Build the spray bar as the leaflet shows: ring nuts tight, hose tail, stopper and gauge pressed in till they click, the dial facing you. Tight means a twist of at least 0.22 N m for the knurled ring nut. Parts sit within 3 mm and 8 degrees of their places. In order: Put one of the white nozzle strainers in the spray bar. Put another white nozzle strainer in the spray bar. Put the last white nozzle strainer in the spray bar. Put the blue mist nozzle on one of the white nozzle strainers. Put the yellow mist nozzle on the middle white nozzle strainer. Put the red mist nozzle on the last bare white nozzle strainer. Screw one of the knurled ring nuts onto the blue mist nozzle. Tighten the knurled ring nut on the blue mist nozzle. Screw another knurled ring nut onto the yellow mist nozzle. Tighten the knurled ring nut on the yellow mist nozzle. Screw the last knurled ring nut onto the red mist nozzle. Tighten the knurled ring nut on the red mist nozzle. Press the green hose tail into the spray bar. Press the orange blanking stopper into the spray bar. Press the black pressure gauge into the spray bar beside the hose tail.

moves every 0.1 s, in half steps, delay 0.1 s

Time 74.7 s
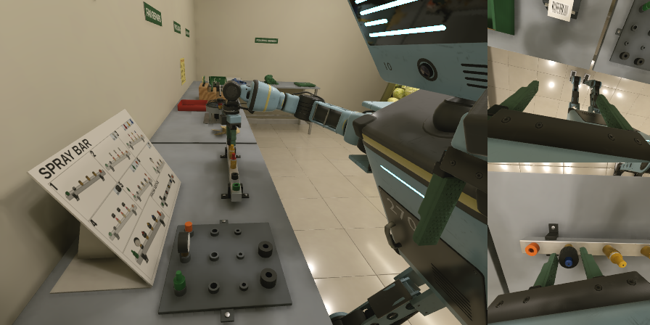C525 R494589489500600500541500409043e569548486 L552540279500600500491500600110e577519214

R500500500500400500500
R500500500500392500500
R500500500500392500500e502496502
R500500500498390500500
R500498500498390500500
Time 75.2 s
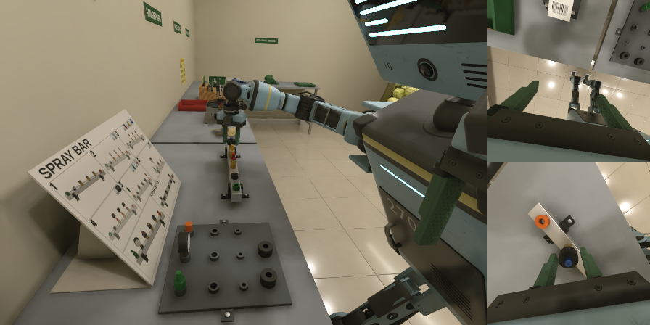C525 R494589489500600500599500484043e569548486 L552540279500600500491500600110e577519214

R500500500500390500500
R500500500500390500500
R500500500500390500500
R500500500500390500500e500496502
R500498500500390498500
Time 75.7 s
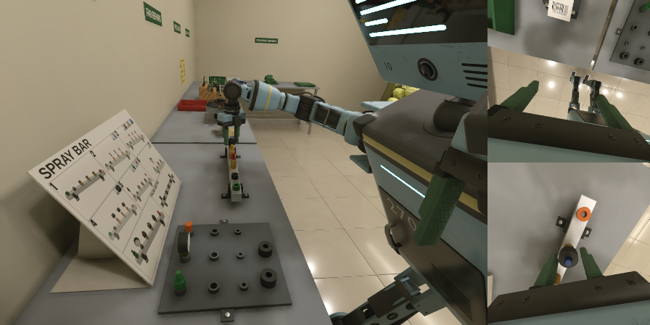C525 R494589489500600500563500578043e570548486 L552540279500600500491500600110e577519214

R500498500500392498500
R500500500498392500500
R500500500498390500500
R500500500500390500500e498494502
R500500500500390500500
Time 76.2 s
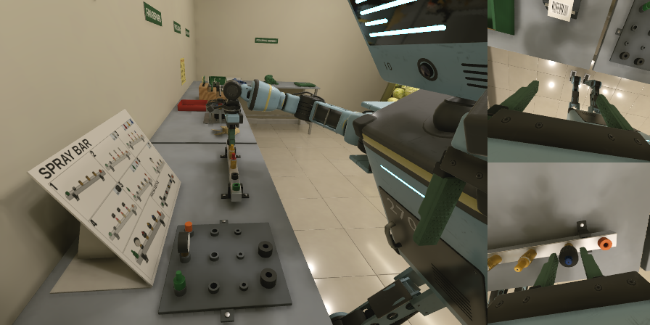C525 R494589489500600500465500594043e569548486 L552540279500600500491500600110e577519214

R500498500500390500500
R500500500500392500500
R498500500500390500500
R500500500500390500500
R500500500500390500500
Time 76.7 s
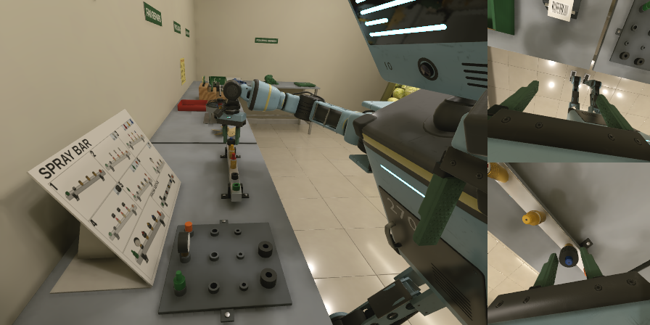C525 R494588489500600500402500518043e569548486 L552540279500600500491500600110e577519214

R500500500500416500500e500496502
R500500500500460500500
hold
hold
R500500500500500500485
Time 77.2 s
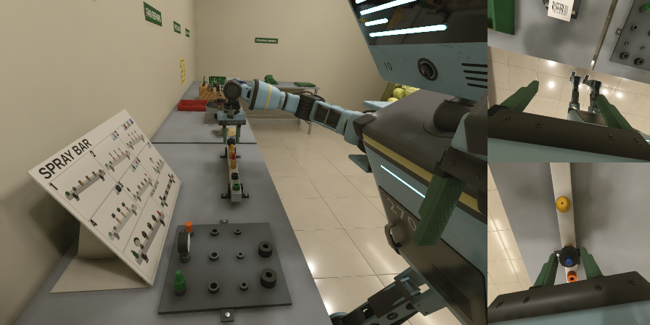C525 R494588489500600500402500479043e569548486 L552540279500600500491500600110e577519214

hold
hold
hold
R500500500500526500500
R500500500500568500493
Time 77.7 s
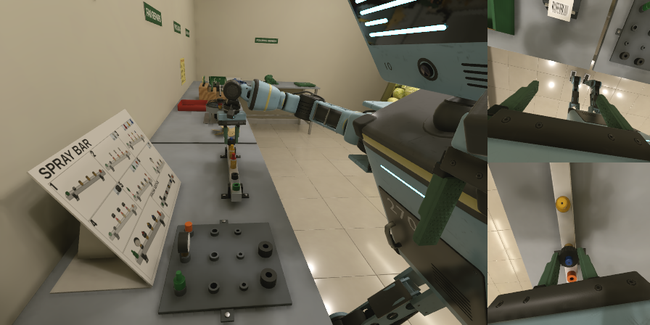C525 R494588489500600500401500486033e569548486 L552540279500600500491500600110e577519214

R500500500500598500504
R500500500500606500500
R500500500500608500500
R500500500500608500500e498494502
R500500500500608500500
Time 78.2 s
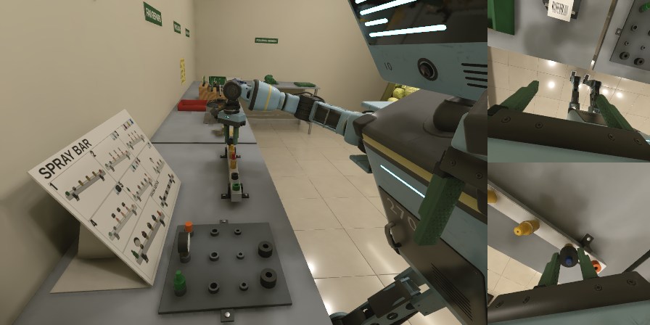C525 R494588489500600500433500574033e569548486 L552540279500600500491500600110e577519214

R500500500502608500500
R500500500502608500500
R500500500500608500500
R500500500502608500500
R500500500502606500500
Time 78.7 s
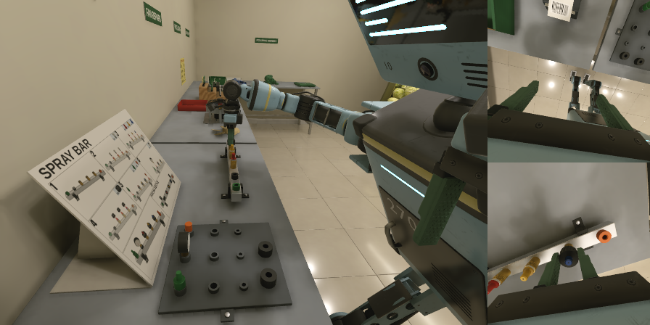C525 R494589489500600500529500596033e569549486 L552540279500600500491500600110e577519214

R500500500502606500500e502496502
R500500500502608500500
R500500500502608500500
R500500500502608500500
R500500500502608500500
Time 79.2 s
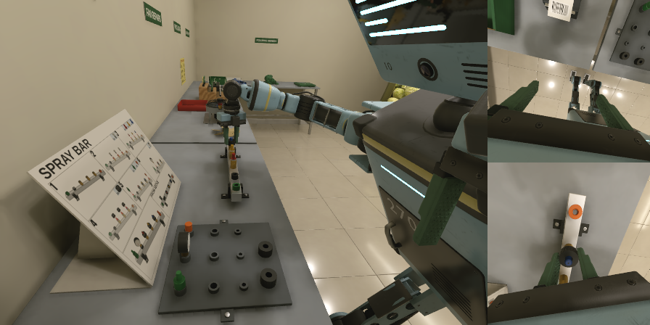C525 R494589489500600500597500526033e569549486 L552540279500600500491500600110e577519214

R500500500500606500500e500496502
R500500500500606500500
R500500500500608500500
R500500500500608500500
R500500500500608500500
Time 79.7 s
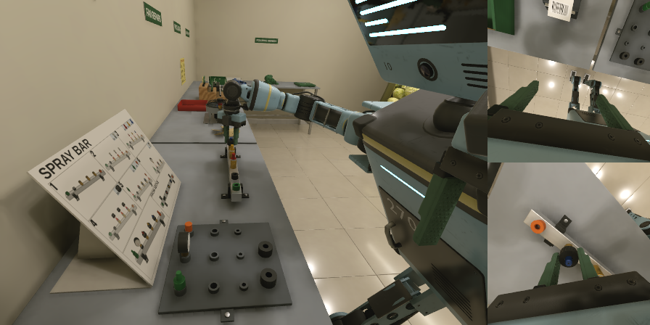C525 R494589489500600500573500432033e569548486 L552540279500600500491500600110e577519214

R500500500500584500500
R500500500500540500500
hold
hold
R500500500500500500510
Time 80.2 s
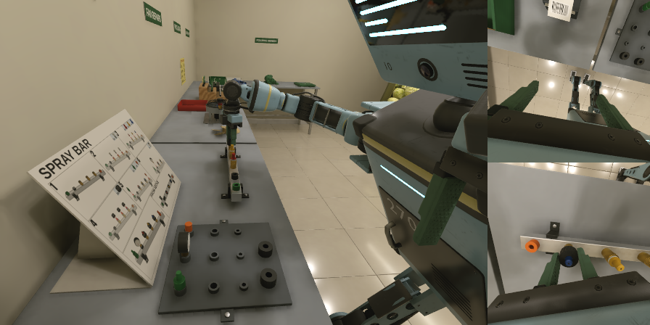C525 R494589489500600500542500409033e569549486 L552540279500600500491500600110e577519214

R500500500500500500509
hold
hold
R500500500500492500500
R500500500500454500500
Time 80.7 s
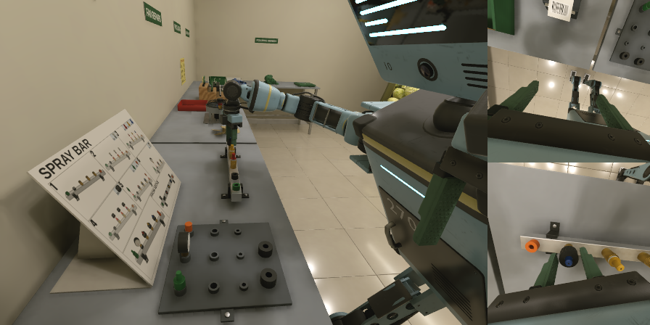C525 R494589489500600500544500410042e569549486 L552540279500600500491500600110e577519214

R500500500500414500500e500494502
R500500500500394500500
R500500500500390500500
R500500500500390498500
R500500500500392498500
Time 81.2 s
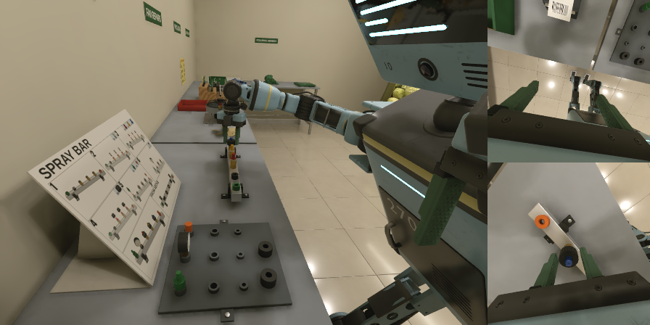C525 R494589489500600500599500483042e569548486 L552540279500600500491500600110e577519214

R500500500500390500500
R502500500498390500500e504492504
R500500500498390500500
R500500500500390500500
R500502500500390500500
